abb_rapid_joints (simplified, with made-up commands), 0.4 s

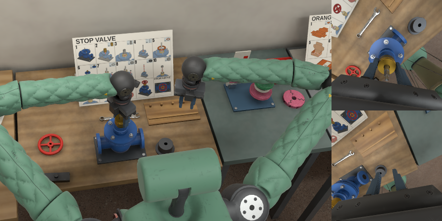R joints 123 58 -114 130 -75 82 90, 579 -238 992, 0 0 -100, -38 -93 0, 33. L joints 107 35 -98 125 -78 84 -157, 578 21 977, 0 0 -100, -91 -42 0, 45. Torso joints 553. Base. Camera -459 309 2437, 56 -25 -79, -29 -95 10
T_ROB_R: MoveAbsJ [122.7,57.7,-114.3,130.0,-75.0,82.3,89.8], v10, fine, tool0;
T_ROB_R: g_MoveTo 32.5;
T_ROB_L: MoveAbsJ [106.9,34.6,-97.5,124.6,-77.7,83.8,-156.6], v10, fine, tool0;
T_ROB_L: g_MoveTo 45.4;
Set_torso [553.5];
Set_base [0.0,0.0,0.0];

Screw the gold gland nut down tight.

T_ROB_R: MoveAbsJ [122.7,57.7,-114.3,130.0,-75.1,82.3,89.8], v10, fine, tool0;
T_ROB_L: MoveAbsJ [107.6,34.4,-98.4,124.5,-77.4,83.2,-147.8], v10, fine, tool0;
T_ROB_L: g_MoveTo 55.4;
Set_base [0.1,0.0,0.0];
